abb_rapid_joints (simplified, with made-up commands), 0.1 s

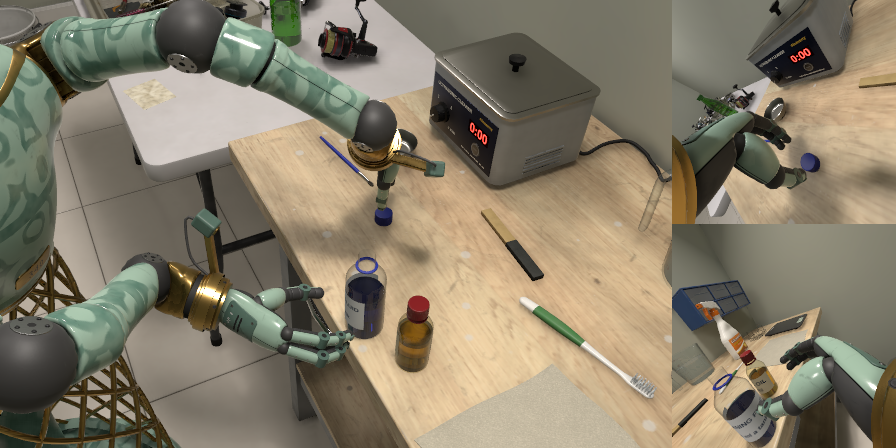R joints 88 2 60 104 7 90 18, 466 63 84, 66 67 -33, 71 -70 -1, 58, tips 13 4 105, 18 75 106, 3 74 105. L joints 118 -9 -23 69 -15 -56 105, 457 316 59, -1 0 -100, 17 -99 0, 38, tips 13 -14 105, 20 -65 105, 6 -65 105. Torso joints 620. Camera 630 -376 675, -24 68 -69, 94 33 0
T_ROB_R: MoveAbsJ [87.8,1.7,59.7,103.9,6.9,90.0,18.4], v10, fine, tool0;
T_ROB_R: g_MoveTo 57.7;
T_ROB_R: Set_thumb [12.9,4.4,104.6];
T_ROB_R: Set_index [17.7,74.8,105.6];
T_ROB_R: Set_middle [3.0,74.5,105.0];
T_ROB_L: MoveAbsJ [117.5,-8.9,-23.0,69.5,-15.1,-55.7,104.6], v10, fine, tool0;
T_ROB_L: g_MoveTo 38.2;
T_ROB_L: Set_thumb [12.9,-13.9,104.6];
T_ROB_L: Set_index [19.6,-64.9,105.4];
T_ROB_L: Set_middle [5.5,-64.6,105.1];
Set_torso [619.9];

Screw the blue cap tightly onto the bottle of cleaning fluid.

T_ROB_R: MoveAbsJ [84.7,-7.4,63.7,99.5,13.0,102.0,17.5], v400, fine, tool0;
T_ROB_R: g_MoveTo 60.7;
T_ROB_R: Set_thumb [13.0,3.1,104.6];
T_ROB_R: Set_index [17.7,74.9,105.6];
T_ROB_R: Set_middle [3.0,76.5,105.0];
T_ROB_L: g_MoveTo 37.7;
T_ROB_L: Set_thumb [12.9,-14.2,104.6];
T_ROB_L: Set_index [19.7,-64.7,105.4];
T_ROB_L: Set_middle [5.6,-64.5,105.1];
